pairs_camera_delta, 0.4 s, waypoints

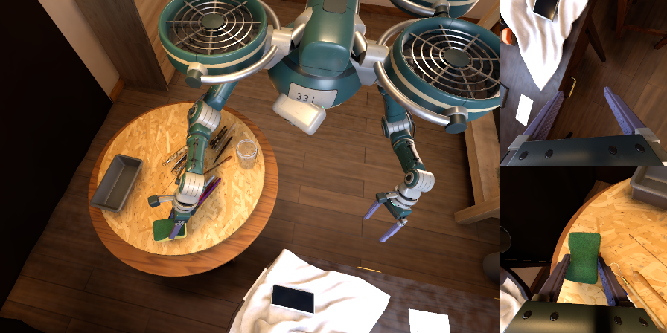R -244 187 825, -42 62 67, -20 -78 60, 52. L 424 205 894, -24 73 64, -28 -68 67, 80. Camera 882, 0 -43 -90

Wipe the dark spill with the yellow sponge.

R: position x=-22 y=+3 z=+7 rotation rx=-0.4 ry=-2.0 rz=-3.5 grip=-2 | L: position x=+0 y=+0 z=+0 rotation rx=+0.0 ry=+0.0 rz=+0.0
